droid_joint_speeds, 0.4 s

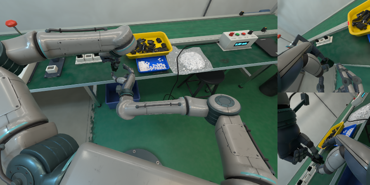R joints 77 5 76 107 -47 101 -22, 484 228 147, 53 85 -5, 85 -53 -2, 58, tips 14 11 122, 24 84 123, 6 84 123, -9 32 78, -18 32 71. L joints 125 55 62 117 28 128 -112, 503 261 160, -2 5 -100, -50 -87 -4, 0, tips 15 -35 121, 16 -66 123, 7 -33 70, -8 -29 64, -17 -31 57. Torso joints 681. Camera 117 19 573, 52 15 -84, 28 -96 0

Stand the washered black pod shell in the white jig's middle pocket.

[0.01, 0.20, -0.05, 0.32, -0.13, 0.17, -0.08, 0.38, 0.000, 0.000, 0.000, 0.000, 0.000, 0.000, 0.000, 0.000, 0.000, 0.000, 0.000, 0.000, 0.000, 0.000, 0.000, 0.06, 0.27, -0.02, -0.11, 0.01, -0.32, -0.35, 1.00, 0.000, 0.000, 0.000, 0.000, 0.000, 0.000, 0.000, 0.000, 0.000, 0.000, 0.000, 0.000, 0.000, 0.000, 0.000, -0.001]
